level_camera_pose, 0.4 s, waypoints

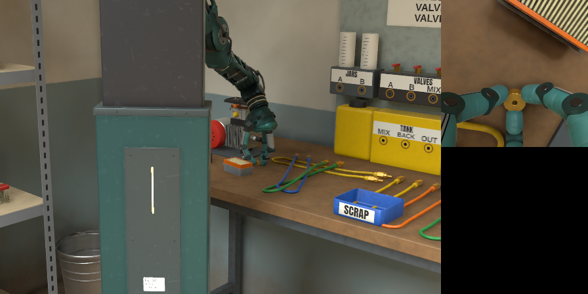R 122 487 1804, 0 100 0, -59 0 81, 18, tips 0 -16 152, 15 8 152, -16 9 152. Base. Camera 505, 0 24 97, 100 -1 0
R530622701500600500441500581018t500500500i500500500m500500500 B500500500

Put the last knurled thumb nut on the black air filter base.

R530616701500600500439500579003t500508497i490494495m510494495
